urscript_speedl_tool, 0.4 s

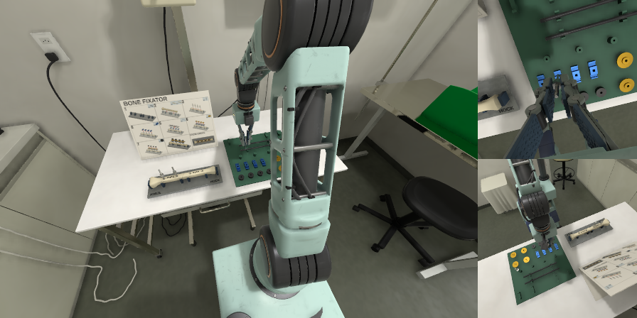R 31 506 537, 3 100 2, 97 -3 25, 12. Base. Camera 1421, 0 76 64, 100 0 0

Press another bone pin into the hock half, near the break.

speedl(in_tool([-0.036, -0.222, 0.005, 0.01, -0.01, 0.00]), a=5)
rq_move(255)
set_base([0.000, 0.000, 0.000])
